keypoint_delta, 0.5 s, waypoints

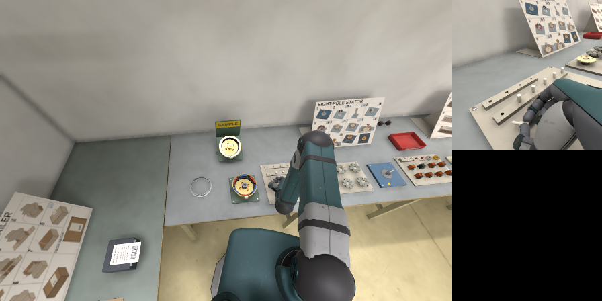R 267 943 452, -39 72 57, 83 2 55, 0, tips 18 35 106, 19 54 108, 6 44 71. Base. Head 14 55. Camera 1758, 0 82 57, 100 0 0

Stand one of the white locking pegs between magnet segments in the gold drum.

R489461516521525478516519484t500500501i500500499m500500501 B500500500
